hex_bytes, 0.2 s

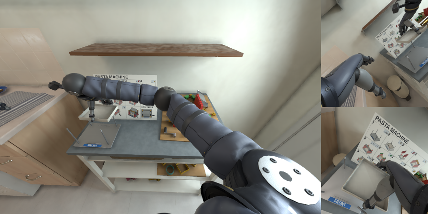R -313 367 422, -11 99 -6, 5 7 100, 96, tips 14 -19 120, 21 112 121, 4 111 123, -12 111 120, -28 104 102. L -622 290 275, 11 93 36, -27 38 -89, 96, tips 15 12 123, 21 -106 124, 4 -106 125, -13 -107 122, -28 -104 102. Base. Head -33 39. Camera 543, 0 63 78, 100 0 0

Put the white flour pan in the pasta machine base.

98375087C77D71D7EE0008117F67FF8008008008008008008008008008008008007FD803801800800800000800800800800800800800800800800800800800800800800800800800800
